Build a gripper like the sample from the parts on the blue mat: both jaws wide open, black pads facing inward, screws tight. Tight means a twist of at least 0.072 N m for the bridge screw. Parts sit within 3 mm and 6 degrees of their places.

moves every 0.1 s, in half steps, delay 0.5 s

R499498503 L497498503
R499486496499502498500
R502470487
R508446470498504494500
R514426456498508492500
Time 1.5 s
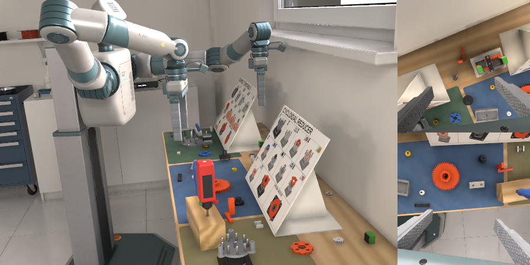C516 R479598578500600500488500401128e404504547 L555594661500600500489500401128e517557731

R520414437498510488500
R527408418498512486500
R532416400496514487500
R536426386493514485500
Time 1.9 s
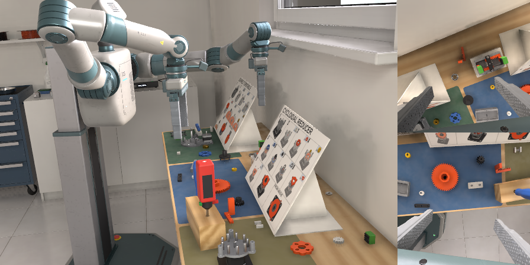C516 R479596577501600500488500401128e403504547 L555594661500600500489500401128e517557731

R540444379493514485500
R542458372493514483500
R543468367493516483500
R542474366493516483500
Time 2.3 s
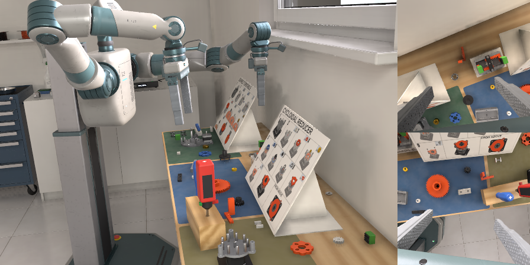C516 R483580565508600499481501402128e396504547 L555594661500600500489500401128e517557731

R542476366493516485500
R542478366491514486500e538510494 L499498503
R541478374491514486500e543506497
R538480388491512486500e543506497
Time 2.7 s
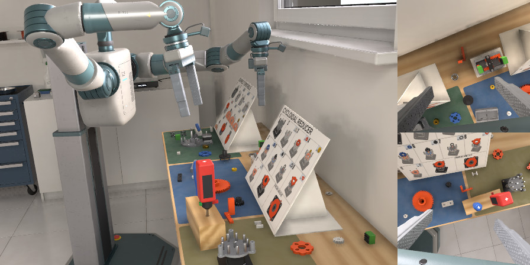C516 R491571543517598496473500404128e394507545 L555594661500600500489500401128e517557731

R530484409494510487500
R522486430495508491500
R514492456496506493500
hold
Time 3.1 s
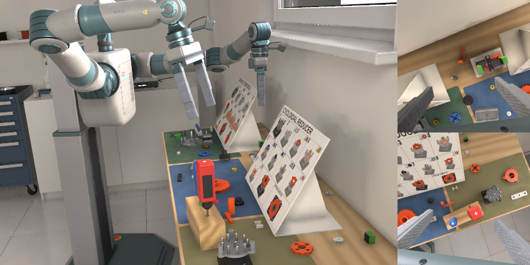C516 R498567519525596491465500407128e397510543 L555594661500600500489500401128e517557731

R501496496
hold
hold
hold
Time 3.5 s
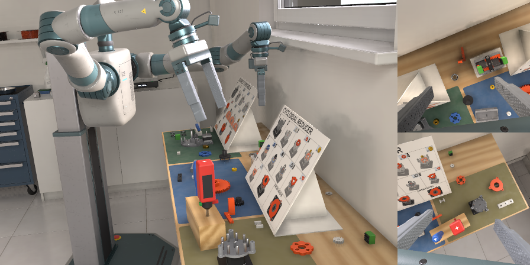C516 R503565503530595487459501409128e403511543 L555594661500600500489500401128e517557731

hold
R497496505
R496494508
hold
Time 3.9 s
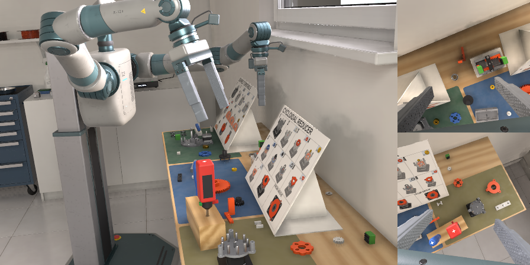C516 R504564501531594486458500409128e404512543 L555594661500600500489500401128e517557731

hold
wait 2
L494486506e499482504
L488474514e501472516
L474464531e506458540
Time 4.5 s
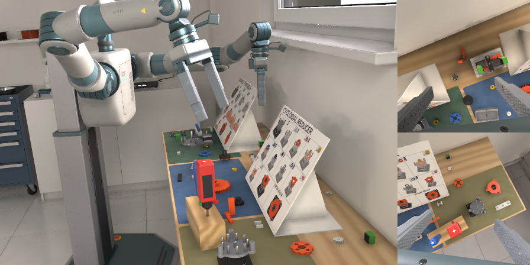C516 R504564501531594486458500409128e404512543 L555594661500600500489500401128e517557731

L461464550e507456571
L448464577e509448602
L440464598e503436625
L441468619e491420647
L445474632e478414653
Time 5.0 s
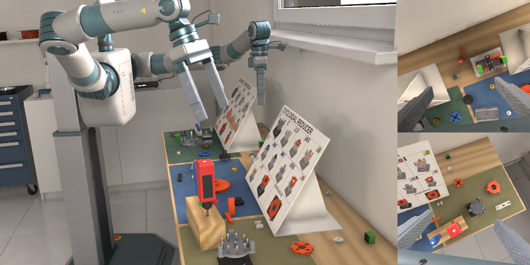C516 R504564501531594486458500409128e404511543 L555593661500600500489500401128e517555732

L451478641e473436649
L456482641e465450643
L460484642499498503500e459466638
L460486642e455480633
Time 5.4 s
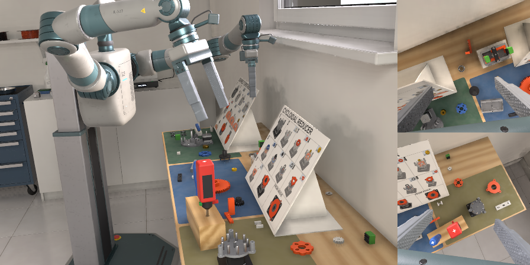C516 R504564501531594486458500409128e404512543 L547587673501600500489500401128e519546749

L459488645e452496630
L458490643
L456494643
L456498641
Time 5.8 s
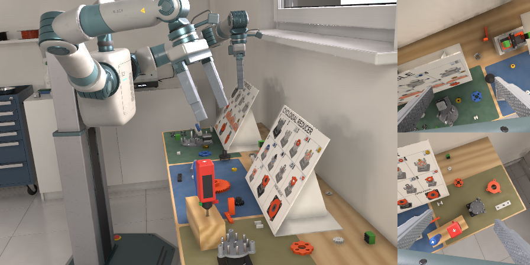C516 R504564501531594486458500409128e404512543 L539583696501600500489500401128e514533776

L456500641
L455500639
L456496629
L462494612
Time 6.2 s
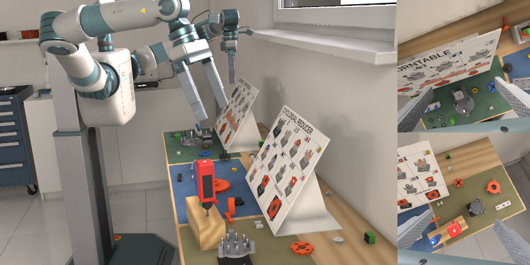C516 R504564501531594486458500409128e404512543 L532581721501600499489499401128e506531801

L468492587
L478492563e458504540
L487494538
hold
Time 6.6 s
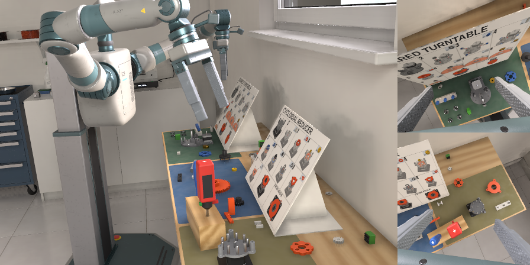C516 R504564501531594486458500409128e404512543 L524581745500600499489499401128e493536822

hold
hold
hold
hold
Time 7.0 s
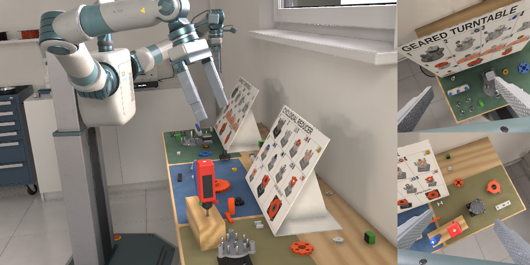C516 R504564502531594486458500409128e404512543 L519580762500600499489499401128e482539835

L497498503
L495498504
hold
L497498503
hold
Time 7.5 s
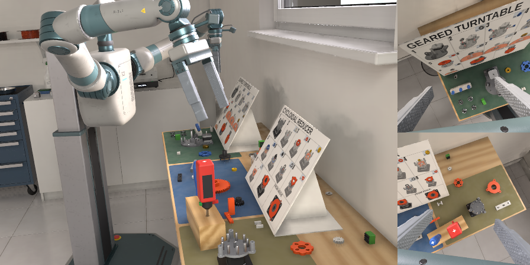C516 R504564501531594486458500409128e404512543 L518580764500600500489500401128e481538836

hold
R498484507
R498466515
R499444523
R498430528
R496424528
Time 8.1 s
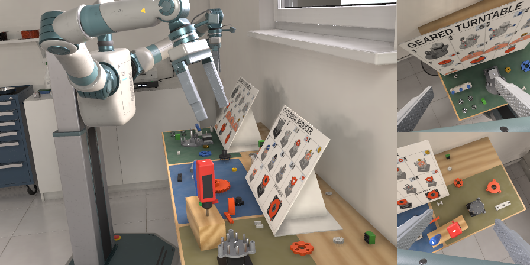C516 R504564501531594486458500409128e404512543 L518580764500600500489500401128e481538836

R498426528
R497440524
R497454518
R497472511
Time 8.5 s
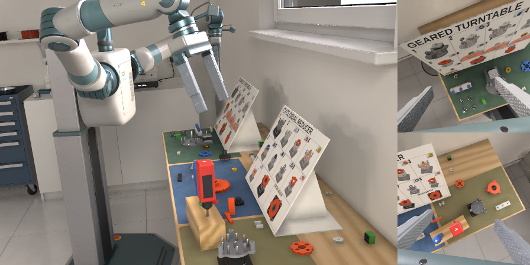C516 R504558504531594486458500409128e404509544 L518580764500600500489500401128e481538836

L498498501
hold
hold
hold
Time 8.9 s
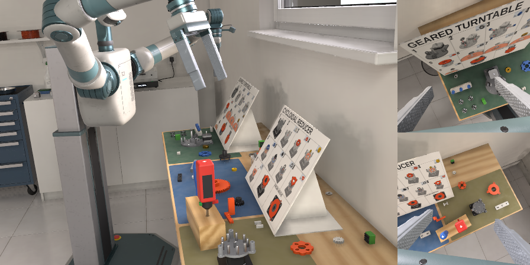C516 R504546508531594486458500409128e405503548 L518580764500600500489500401128e481538836

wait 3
R494496502500498500500
R490496503500496500500
R487494504500494500500e494498502
R485494505500492500500e492498500
R480492504500492500500e487500500
R478494505499490498500e484504497
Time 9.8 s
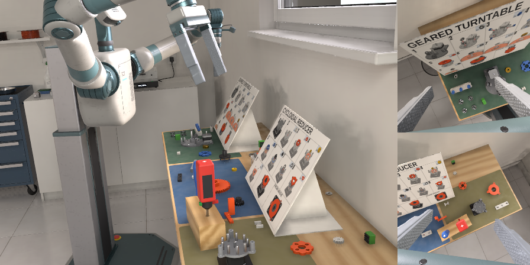C516 R504544509531594486458500409128e406502549 L518580764500600500489500401128e481538836

R476494505499488498500e480508496
R475494506501484497500e479508494
R471492509501482497500
R469494509499482498500
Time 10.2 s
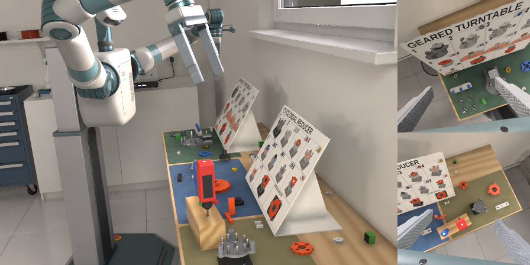C516 R503543509532594487461500408128e404502549 L518580764500600500489500401128e481538836

R468494510499480498500
R466494513499478498500e470516492
R465494515499476496500e469514493
R465496517499474496500e466518492
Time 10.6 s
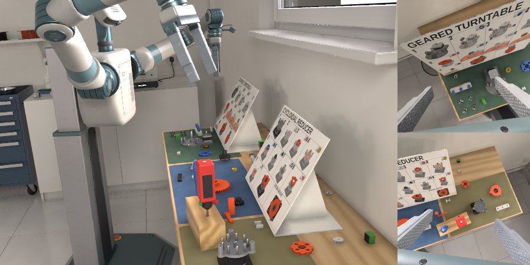C516 R499543510534594489468501405128e400503548 L518580764500600500489500401128e481538836

R464496519498472494500e465524490
R465498521500468494500e467528487
R465500523498466494500e467532487
R466500525498464494500e469530489
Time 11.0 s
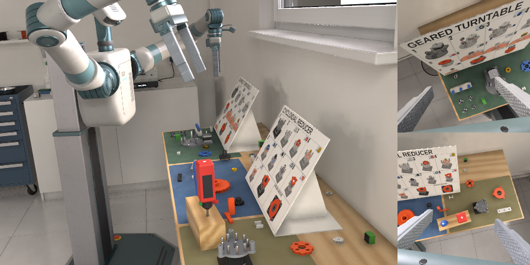C516 R494542511536593493480501402128e394506546 L518580764500600500489500401128e481538836

R467500527496464493500e469536487
R468500531497462490500e469536489
R469500535495460489500
R472502538495456489500
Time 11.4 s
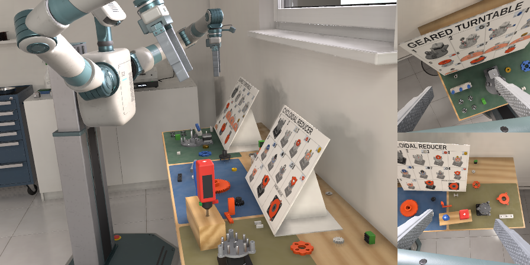C516 R488542514540592499497500400128e387511544 L518580764500600500489500401128e481538836

R473500542492454488500e479546486
R476502543492452488500e481546487
R477500547491452486500e484546488
R480500550489450485500e490550486
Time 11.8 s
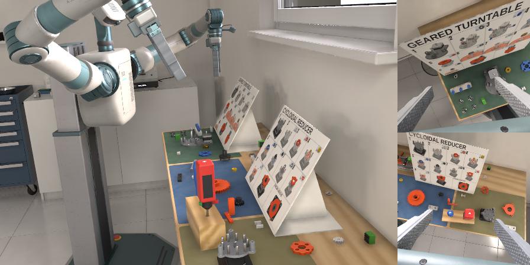C516 R482542519544590507520498402128e380517542 L518579764500600500489500401128e481538836

R481498552486448483500e494548487
R483496553486448481500
R484494557485446479500
R487492559483444478500
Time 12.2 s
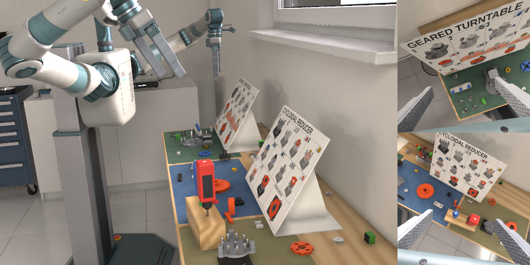C516 R478543525548587515545491411128e376526539 L518579764500600500489500401128e481538836

R487492560481444479500
R488490562478444477500e521544487
R487488565476442476500e523548487
R487486565475442474500e531544486
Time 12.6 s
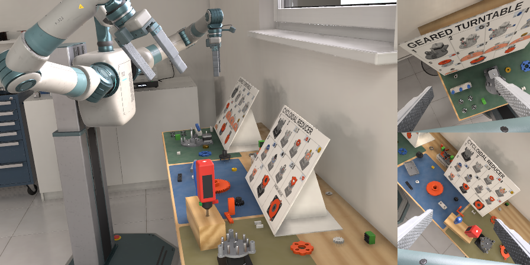C516 R475543534550583524569478431128e374535537 L518580764500600500489500401128e481539836

R487484565473442475500e534540487
R487482565473442473500e538536488
R487482565471442473500e543532489
R487478565468442472500e545524490
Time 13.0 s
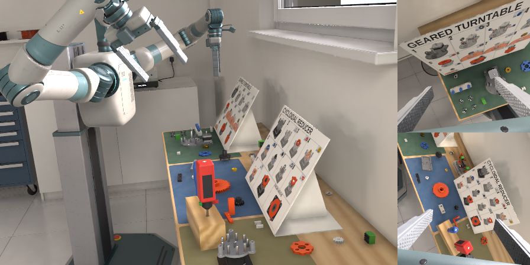C516 R473542544552579532584461461128e375544535 L518579764500600500489500401128e481539836

R487480565466444473500e548518492
R488482562469448474500e550512493
R496486560475454480500e555510494
R510496560485466492500e562506498
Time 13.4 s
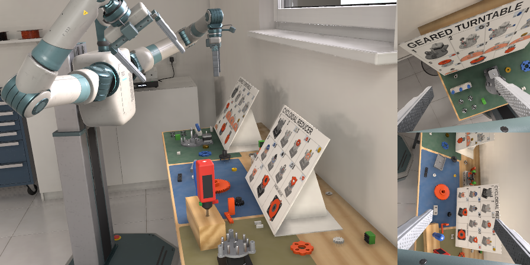C516 R471539555552577538583444499128e380551532 L518580764500600500489500401128e481538836

R527510561495480506500e571498499
R542520560506494519500e576494502
R548524560511506528500e578486503
R549524562512512532500e581480506
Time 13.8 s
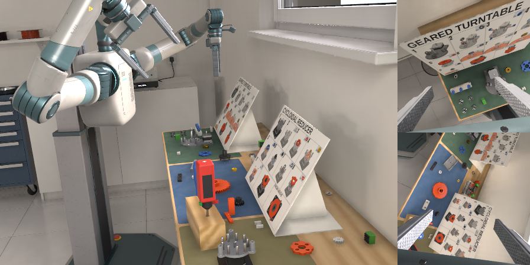C516 R469536566551576540566436538128e387554531 L518580764500600500489500401128e481539836

R546524561508514533500e574472509
R542522560506516532500e568470510
R537520558501518531500e565464513
R532518555499518530500e561464515
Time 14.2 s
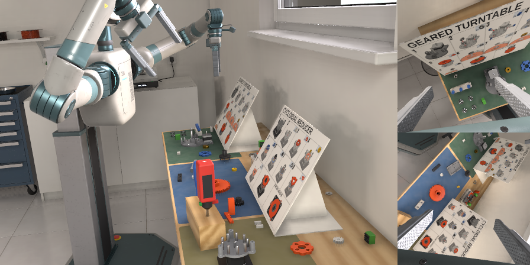C516 R473537576545578543559438551128e399554530 L518580764500600500489500401128e481538836

R526516551496518528500e555460516
R523514547496518526500e550456518
R520512544493520525500e546454519
R516512539491520524500e542454520
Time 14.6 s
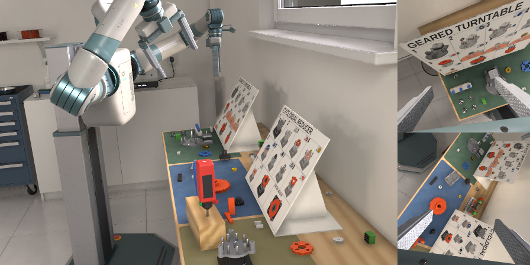C516 R482542587531584545575449542128e412550532 L518580764500600500489500401128e481538836

R515510535488522521500e538452522
R511510530487522519500e532452522
R510508526488522516500e528452523
R507508521488522516500e524454522
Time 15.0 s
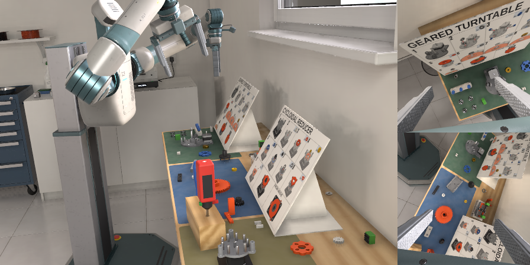C516 R488546596520589541587465534128e422543534 L518580764500600500489500401128e481538836

R506506519488520514500e522456523
R505506515487520512500e517456522
R504504511489520512500e515460521
R501504510488518510500e512462519
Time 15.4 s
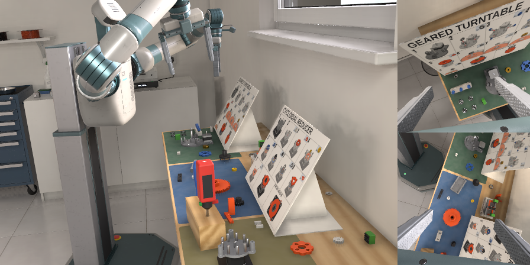C516 R491548602512594532595479524128e429534538 L518580764500600500489500401128e481538836

R500502506490518507500e510466518
R499502504490516507500
R499502503492514507500e507472515
R499502503491512505500
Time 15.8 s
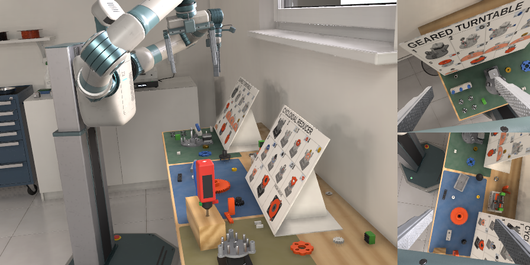C516 R493549606507597524599490512128e432526542 L518580764500600500489500401128e481538836

R499500503493512504500
R498500501494510502500e504482511
R498498501494508502500
hold
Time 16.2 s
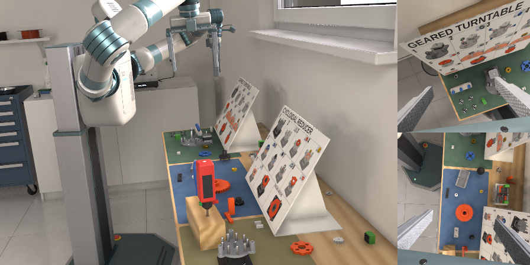C516 R493550607503599517600496501128e434520545 L518580764500600500489500401128e481538836

R498498501498502501500
hold
hold
hold
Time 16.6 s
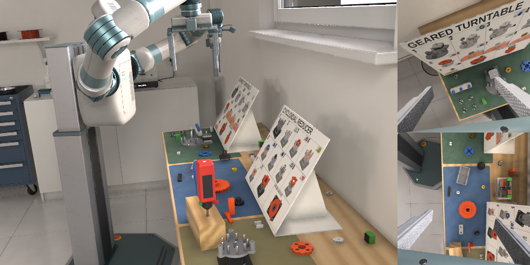C516 R493551607501599512600500494128e434517547 L518580764500600500489500401128e481538836

hold
hold
hold
R496500499
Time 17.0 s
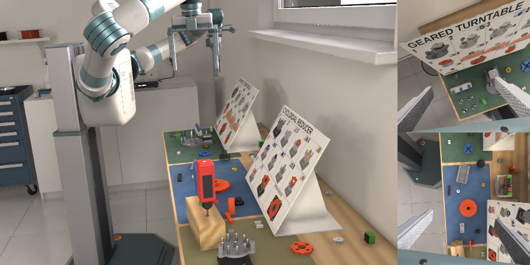C516 R494551607501599510600500492128e434515547 L518580765500600500489500401128e481538836

hold
hold
R497498499
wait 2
B500499500
B500493503
B499483507
B499471513
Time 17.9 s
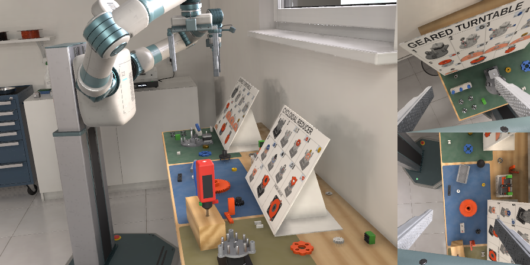C516 R493551607501599511600500492128e434515547 L518580764500600500489500401128e481538836

B499460517
B499450521
B498443524
B499438526
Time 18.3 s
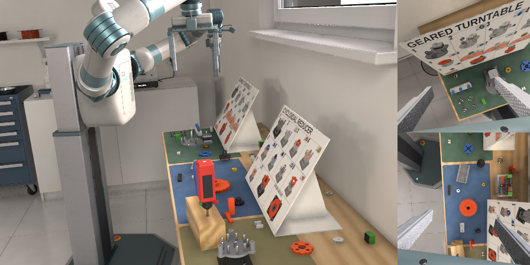C516 R494551607501599510600500492128e434515546 L517580764500600499490499401128e480538836

B499434528
B499432529
B499433528
B499437526
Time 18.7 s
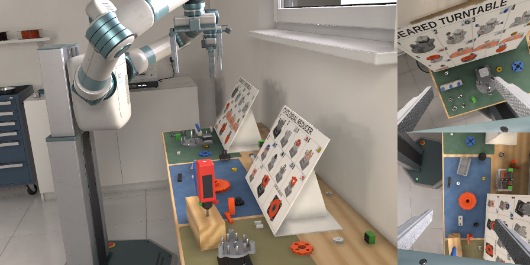C516 R496551594500599510600500498128e439516533 L511580752500600499495499400128e472538824

B499442525
B499449522
B499457518
B498468513
